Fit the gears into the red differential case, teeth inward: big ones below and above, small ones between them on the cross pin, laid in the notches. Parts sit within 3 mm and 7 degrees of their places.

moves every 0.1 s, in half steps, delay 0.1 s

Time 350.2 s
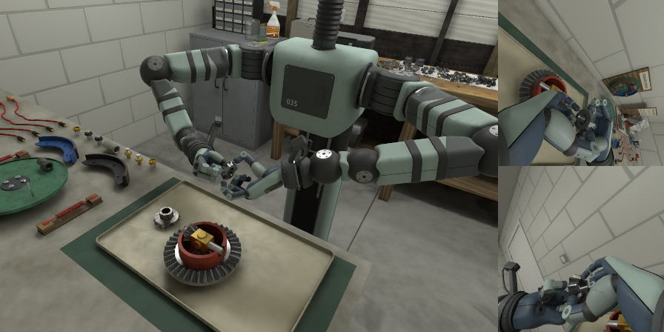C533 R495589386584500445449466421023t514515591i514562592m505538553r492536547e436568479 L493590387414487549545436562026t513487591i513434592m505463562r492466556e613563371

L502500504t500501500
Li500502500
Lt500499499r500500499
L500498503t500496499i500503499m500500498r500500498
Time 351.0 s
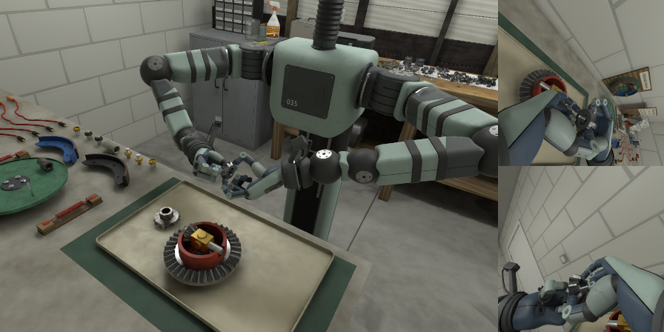C533 R495589386584500445449466421023t514515591i514562592m505538553r492536547e436568479 L493590387414487549545436562022t513486590i514437591m505463560r492466553e613563371

Rt500502500i501498500 Lt501496499i501505499m500500498
Rt500499500i500501500 Lt501495499m500500498r500499498
R502500504501500498500 Lt501494499i501506499m500500498
Rt500498500 Li501507498m500500498r500499498
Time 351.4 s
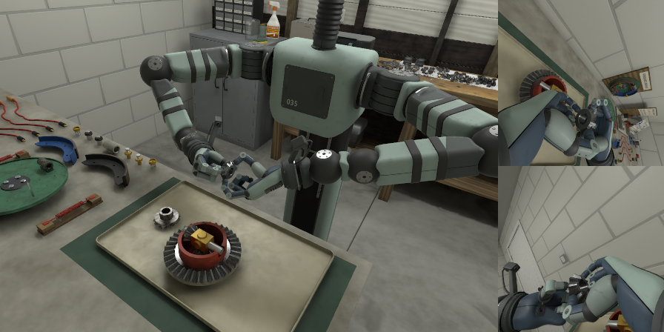C533 R495589386584500445449466421024t513514591i514563592m505538553r492536547e436568479 L493590387414487549545436562022t513485591i514437591m505463557r492465550e613563371

Rt500498500i500501500
Rt499497500i499503500 Lm500500498r500499498
R495498506t499494501i499508500m500499503r500499502
R486498512t500494503i499510503m500499505r500498505
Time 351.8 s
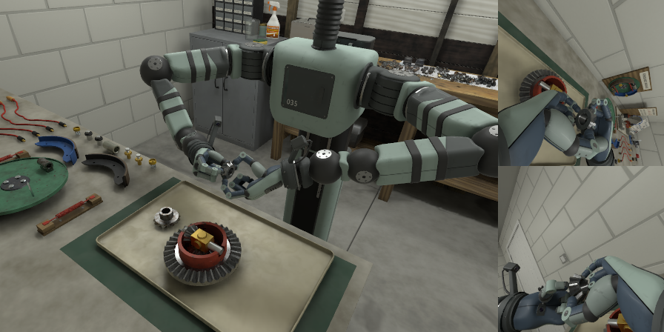C533 R495589386584500445449466421028t513512591i513565592m505538553r492536547e436568479 L493590388414487549545436562022t513485591i514437591m505463555r492464548e613563371

R472498519t500496502i500506502m500500505r500498506 Lm500499499r500500499
R463498527i500502502m500500505r500499505
R462498528499500502500i500499500m500499504r500500504
R466498524m500499503
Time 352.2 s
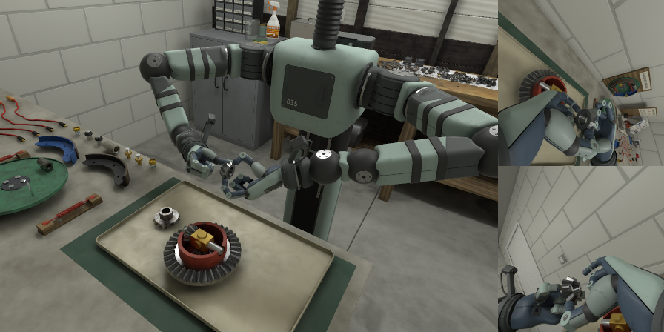C533 R489589391584500445449466421036t513507593i513573594m505537560r492534553e434567486 L493590387414487549545436562023t513485591i514437591m505462553r492464547e613563371

R475500518
R484500513m500500501
R494498508
hold
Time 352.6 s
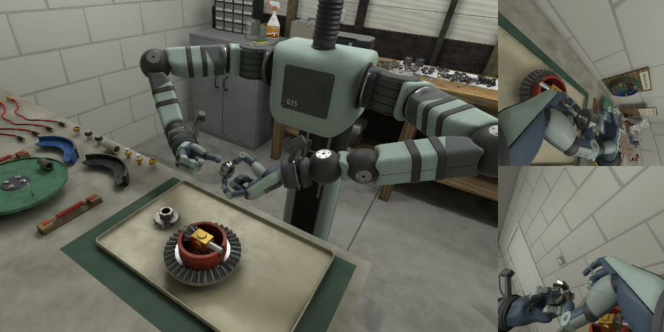C533 R484589394584500445449466421035t513507593i513572594m505536562r492534555e433566490 L493590388414487549545436562023t513485591i514437591m505462553r492464547e613563371

R502498501
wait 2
Rt500499503i500502504m500500504
Rt501494508i502508509m499504519
Rt501488510i505513510m499524537
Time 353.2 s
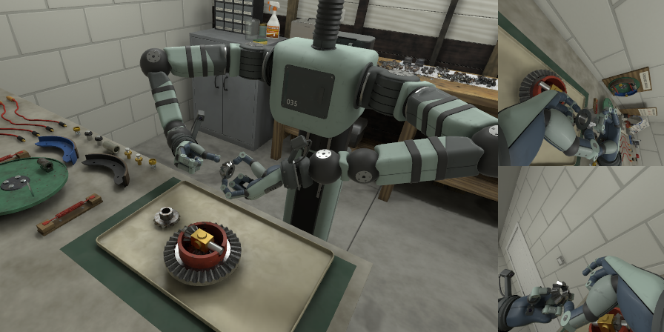C533 R484589394584500445449466421039t513505597i513576599m505536568r492534555e433566490 L493590388414487549545436562023t513485591i514437591m505462553r492464547e613563371

Rt502486507i506511506m500544537
Rt500489503i505507502m501545523
Rt499495500i503503500m501533507
Rt498498500m501516500
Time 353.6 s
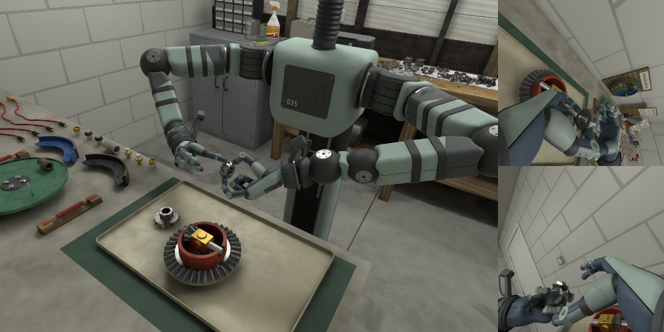C533 R484589394584500445449466421081t514491604i519589604m505583606r492534555e433566490 L493590388414487549545436562023t513485591i514437591m505462553r492464547e613563371

Rt499499500
hold
Ri500498501m500500499
R500500500502502501500t500503501i500494501m500496500 L502500497497500500500
R500500497503502505500t500507501i500491501m500493500 L506504489493500499500
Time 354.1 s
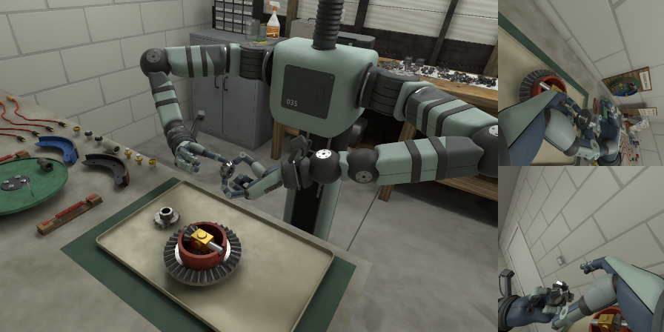C533 R484589394583501445448466421081t513490603i519586605m506588605r492534555e433566490 L493590387414487549545436563023t513485591i514437591m505462553r492464547e613563371

R501502493508502512500t500510501i500490500m500490500 L512510476487502497500
R503506490516504518500t500511500i501493499m500489500e499474504 L517514462481502495500
R501508486521506522500t500511500i501493499m500489500e499462507 L523520452474502494500
R500506484523506526500t500510500i500496500m500495501e502458504 L527524440468504492500
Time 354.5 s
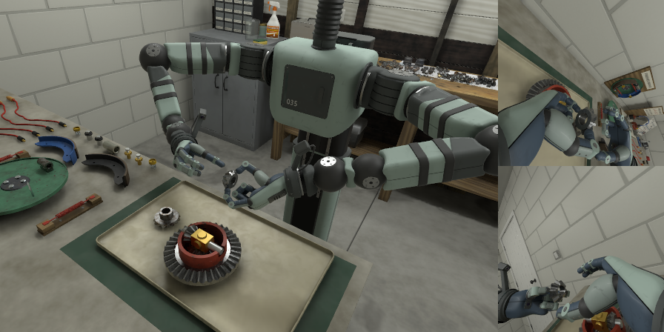C533 R483591391581516443450468419060t513503605i520575605m505576605r492534555e433560491 L496594380414496551544444570023t513485591i514437591m505462553r492464547e616563372

R501508483524506527500t500505500i500495500m500495500e505452497 L528528433463504491500
R499508482524506527500i500499500m500499500 L529528431462504493500
R501508483524506527500t500505500i500497500m500497500r500500499 L528530436465504493500
R501508483524506527500t500501500i500499500r500500501 L526526439468504492500
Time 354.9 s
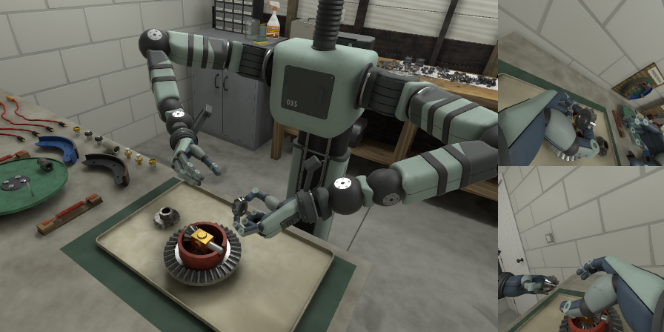C533 R483594387573541445452474416050t513509605i520571605m505572605r492534555e435550490 L501601365416515552544462581023t513485591i514437591m505462553r492464547e619562373

R502508481526506528500t500502500r500500501 L522522446471504492500
R502508481524506527500t500506500i500496500m500496500r500500499 L518516458477502494500
R501508480524508527500t500499500i500499500m500499500r500499500 L514512470483502496500
R502510481524508527500t500498500 L509508482488502498500
